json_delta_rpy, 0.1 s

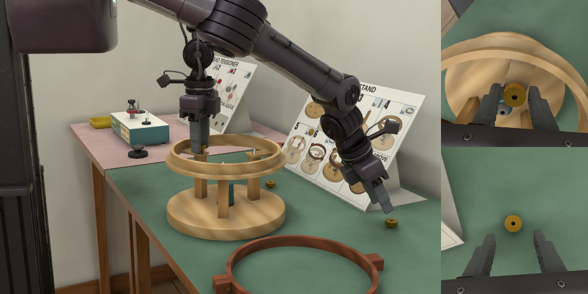R 686 -161 61, 49 2 -87, 4 -100 0, 46. L 315 0 157, 0 0 -100, 51 86 0, 34. Base. Camera 218 -1120 471, 12 95 -27, 99 -13 0

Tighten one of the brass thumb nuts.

{"left": {"grip": 0.17}}
